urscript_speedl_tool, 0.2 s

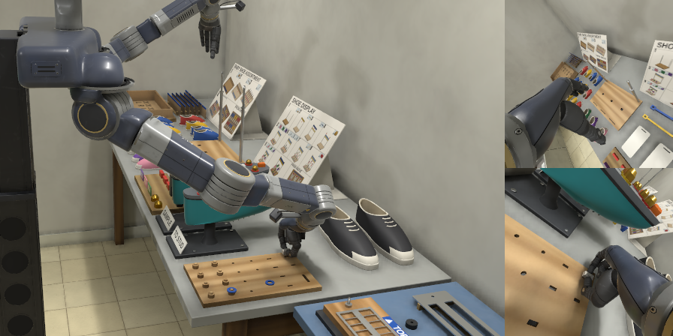R 135 747 1436, -2 100 6, -35 -6 94, 0, tips 18 34 106, 19 56 108, 7 44 65, -9 41 58, -21 40 53. L -115 325 2089, 0 100 0, -1 0 -100, 96, tips 15 12 123, 21 -106 124, 4 -106 125, -13 -107 122, -28 -104 102. Base. Camera 753, 2 33 94, 100 -6 0

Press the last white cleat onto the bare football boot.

speedl(in_tool([0.006, 0.004, -0.097, 0.00, 0.00, 0.00]), a=5) # right
rq_move(254) # right
set_thumb([-0.002, -0.005, 0.003]) # right
set_index([-0.002, 0.005, 0.003]) # right
set_middle([0.000, 0.001, 0.009]) # right
set_ring([-0.004, 0.006, 0.003]) # right
set_little([-0.001, 0.001, 0.005]) # right
speedl(in_tool([0.000, 0.000, 0.000, 0.00, 0.00, 0.00]), a=5) # left
rq_move(0) # left
set_thumb([0.000, 0.000, 0.000]) # left
set_index([0.000, 0.000, 0.000]) # left
set_middle([0.000, 0.000, 0.000]) # left
set_ring([0.000, 0.000, 0.000]) # left
set_little([0.000, 0.000, 0.000]) # left
set_base([0.000, 0.000, 0.00])
